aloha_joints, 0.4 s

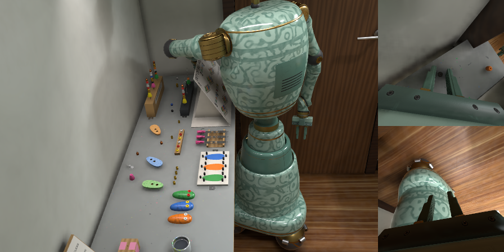R joints 6 36 -79 45 -81 27 -156, 52 -325 470, -23 30 -93, -80 -60 1, 30. L joints 82 9 -110 64 119 -45 -29, 530 -43 818, 4 -49 -87, -100 -8 0, 23. Torso joints 340. Base. Camera -1169 1110 1866, 72 -41 -56, -56 -82 -11
[1.426, 0.155, -1.920, 1.109, 2.068, -0.790, -0.498, 0.21, 0.112, 0.624, -1.374, 0.783, -1.418, 0.463, -2.718, 0.27, 0.340, 0.000, 0.000, 0.000]

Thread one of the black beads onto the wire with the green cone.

[1.426, 0.155, -1.921, 1.111, 2.066, -0.789, -0.496, 0.00, 0.112, 0.624, -1.373, 0.783, -1.418, 0.463, -2.719, 0.27, 0.340, 0.000, 0.000, -0.001]
